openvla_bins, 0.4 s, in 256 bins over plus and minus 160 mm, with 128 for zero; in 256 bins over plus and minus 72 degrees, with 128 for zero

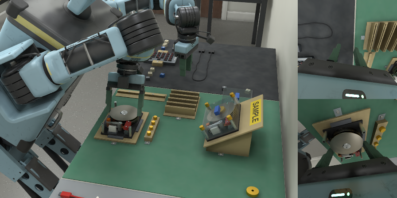R -81 38 1338, -9 99 12, 97 11 -20, 93. L 137 -108 1536, 1 86 51, -47 45 -75, 41. Base. Camera 765, 0 -86 -51

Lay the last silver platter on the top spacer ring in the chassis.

128 128 129 128 128 128 255 135 131 122 128 132 130 95 128 128 128
